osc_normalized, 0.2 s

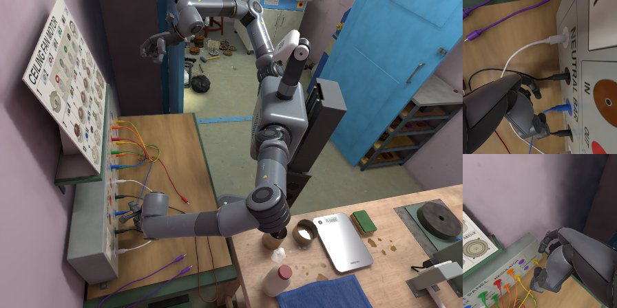R 581 -77 406, 28 62 -73, 79 -58 -19, 18, tips 17 23 107, 26 70 109, 6 44 75, -13 40 66. L 518 394 74, 70 -52 -48, 38 -30 88, 18, tips 18 -22 108, 26 -70 109, 6 -44 74, -13 -40 66. Base. Camera 257 825 951, -5 -67 -74, -98 -9 16

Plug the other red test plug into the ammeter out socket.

[-0.104, 0.034, -0.246, -0.077, 0.020, 0.086, 0.63, 0.000, 0.000, 0.000, 0.000, 0.000, 0.000, 0.000, 0.000, 0.000, 0.000, 0.000, 0.000, -0.153, 0.000, 0.129, 0.116, 0.081, -0.237, 0.61, -0.001, -0.006, -0.001, 0.000, 0.000, 0.000, 0.000, 0.000, 0.000, 0.000, 0.000, 0.000, 0.000, 0.000, 0.000]
